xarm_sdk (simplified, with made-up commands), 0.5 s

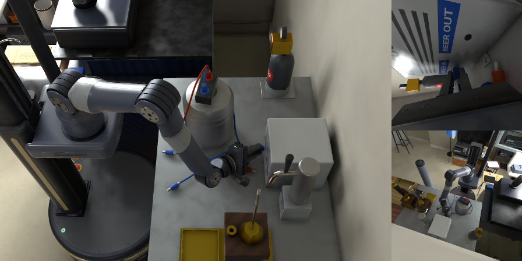R 665 -65 839, 75 59 -28, 1 -43 -90, 16. Base. Camera 534 -818 2097, -6 55 -83, 100 4 -4
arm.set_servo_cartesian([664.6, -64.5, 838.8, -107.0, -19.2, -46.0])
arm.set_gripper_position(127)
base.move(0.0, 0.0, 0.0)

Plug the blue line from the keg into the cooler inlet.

arm.set_servo_cartesian([669.9, -64.0, 837.7, -107.1, -19.4, -45.9])
arm.set_gripper_position(0)
base.move(0.1, 0.0, 0.0)
